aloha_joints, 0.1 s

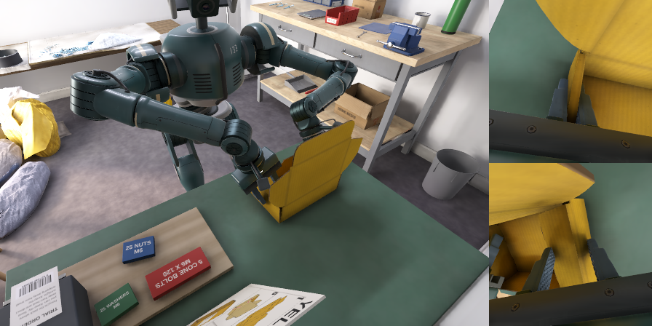R joints 111 32 -118 91 -63 52 -131, 528 -80 57, 14 37 -92, 2 -93 -37, 47. L joints 78 36 -85 110 -140 81 -103, 549 122 26, 65 2 -76, 3 -100 -1, 9. Torso joints 279. Base. Camera 890 -380 580, -63 39 -67, 54 84 -1
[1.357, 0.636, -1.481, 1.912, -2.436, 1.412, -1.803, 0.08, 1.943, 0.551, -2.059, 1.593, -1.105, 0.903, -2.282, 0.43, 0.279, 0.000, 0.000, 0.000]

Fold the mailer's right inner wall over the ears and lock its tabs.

[1.351, 0.635, -1.485, 1.912, -2.444, 1.405, -1.799, 0.00, 2.027, 0.463, -2.167, 1.664, -1.295, 0.836, -2.058, 0.42, 0.279, 0.000, 0.000, 0.001]
